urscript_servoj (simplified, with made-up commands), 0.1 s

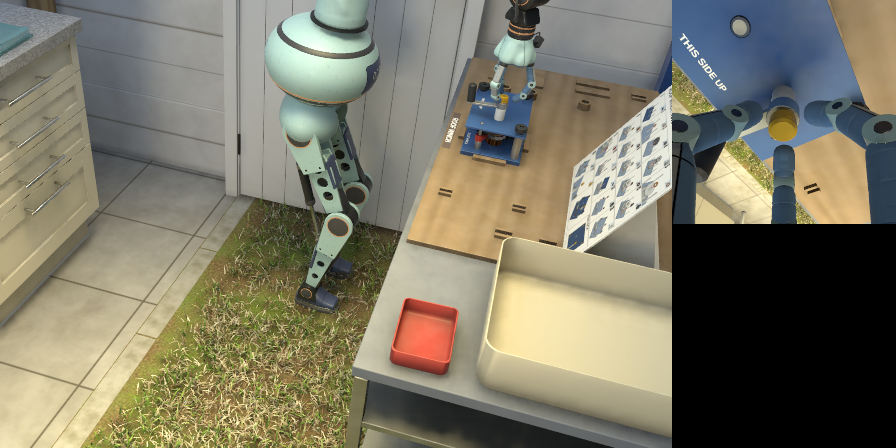R joints 31 34 89 3 53 27, 466 -287 996, -1 0 -100, 49 -87 -1, 36, tips 0 -26 146, 22 13 146, -23 13 146. Torso joints 310. Base. Camera 460 -1946 1755, -18 79 -59, 96 27 8
servoj([0.5468, 0.5972, 1.5489, 0.0509, 0.9305, 0.4770])
rq_move(190)
set_thumb([0.000, -0.026, 0.146])
set_index([0.022, 0.013, 0.146])
set_middle([-0.023, 0.013, 0.146])
set_torso([0.310])
set_base([0.000, 0.000, 0.0000])

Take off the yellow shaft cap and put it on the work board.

rq_move(185)
set_thumb([0.000, -0.027, 0.146])
set_index([0.024, 0.014, 0.146])
set_middle([-0.024, 0.014, 0.146])
